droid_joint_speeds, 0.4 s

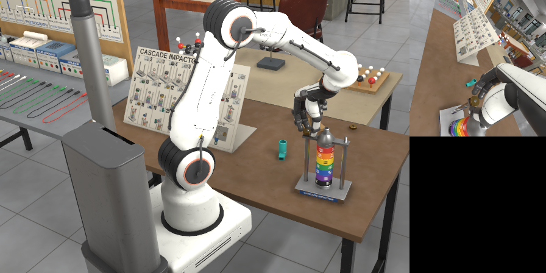R joints 16 18 108 27 66 -128, 580 -10 233, 2 -1 -100, 40 92 0, 31, tips 21 40 176, 34 93 178, 9 92 178, -14 57 93, -31 57 83. Torso joints 572. Base. Camera -611 -814 1083, 58 63 -52, 71 -70 -7

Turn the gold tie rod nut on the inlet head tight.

[-0.12, 0.46, -0.70, -0.90, 1.13, -1.21, 0.84, 0.000, 0.010, 0.000, 0.000, -0.011, 0.000, 0.000, -0.010, 0.000, 0.000, 0.000, 0.000, 0.001, -0.001, 0.002, 0.000, 0.000, 0.000, 0.000]
